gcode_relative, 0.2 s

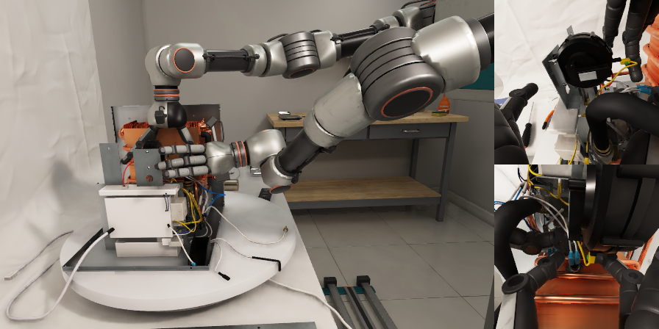R 777 -182 279, 4 3 -100, 100 1 4, 30, tips 0 -24 145, 23 101 131, 0 23 147, -23 102 129. L 772 -99 285, 99 6 -13, 1 -94 -35, 100, tips 0 60 145, 23 -103 129, 0 -58 147, -23 -102 130. Base. Camera 662 614 475, -9 -96 -26, -99 10 -3

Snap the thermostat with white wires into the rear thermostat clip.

T1 G91 G1 X-0.1 Y0.3 Z2.6 A1.8 B-0.1 C0.4 S30.0
T2 G91 G1 X-0.7 Y0.7 Z2.3 A-0.6 B-1.8 C0.0 S99.6
